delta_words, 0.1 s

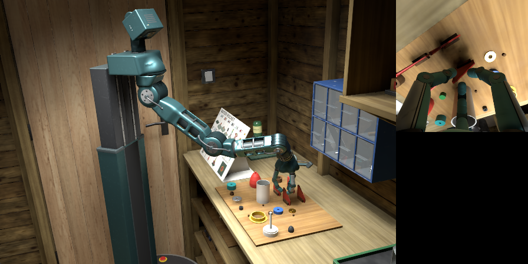R 339 756 1400, 0 100 0, -70 -1 -72, 25, tips 0 -21 153, 18 10 152, -18 10 152. Base. Camera 1627, -2 32 95, 100 5 0

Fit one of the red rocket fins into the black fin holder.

R down 9 tipaway 0 open 1t500500500i500500500m500500500 B500500500
